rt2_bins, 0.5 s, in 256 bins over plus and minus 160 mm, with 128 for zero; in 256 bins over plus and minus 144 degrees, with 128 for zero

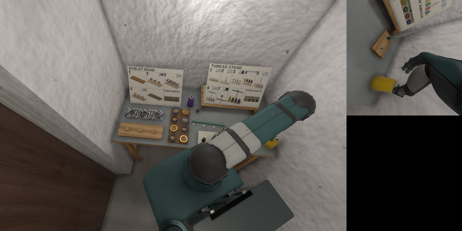R 90 -614 144, -41 -37 -83, 64 -77 2, 56, tips 15 12 125, 21 82 126, 4 82 125. Base. Camera 1 142 1073, 46 -23 -86, -44 -90 0

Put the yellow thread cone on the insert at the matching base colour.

0 124 124 121 128 129 129 107 128 128 128 128 128 128 128 128 128 128 128 128
